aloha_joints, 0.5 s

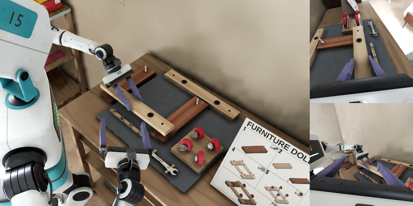R joints 11 57 -8 133 -55 47 -33, 353 -67 254, 15 99 -7, 94 -16 -29, 128. L joints 56 75 -64 120 -83 46 -26, 452 180 77, 33 -63 -71, -89 -46 0, 55. Torso joints 298. Base. Camera 246 -741 1076, 21 65 -73, 95 -30 1
[0.976, 1.300, -1.116, 2.097, -1.444, 0.810, -0.459, 0.43, 0.185, 0.986, -0.143, 2.319, -0.966, 0.815, -0.577, 1.00, 0.298, 0.000, 0.000, 0.000]

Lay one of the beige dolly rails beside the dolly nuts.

[0.950, 1.298, -1.128, 2.092, -1.459, 0.781, -0.474, 0.37, 0.184, 0.986, -0.142, 2.319, -0.966, 0.815, -0.577, 1.00, 0.298, 0.000, 0.000, 0.000]
